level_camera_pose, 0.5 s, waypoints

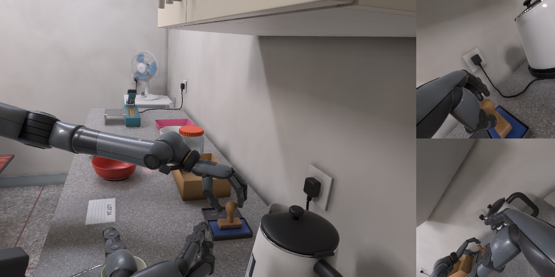R -50 245 321, -9 8 99, 100 4 9, 96, tips 17 -13 122, 29 106 124, 6 107 125, -18 107 121. L 80 400 673, 41 89 -20, -89 44 13, 41, tips 17 -19 123, 26 -75 125, 6 -76 125, -15 -76 121. Camera 484, 2 32 95, 100 -6 0
R487561330491508599600504509096t500500500i500500500m500500500r500500500 L520600418541589480411544513041t500500500i500500500m500500500r500500500

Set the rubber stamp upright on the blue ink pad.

L514585421541589480411543513062t500513500i501489500m500489500r499489500
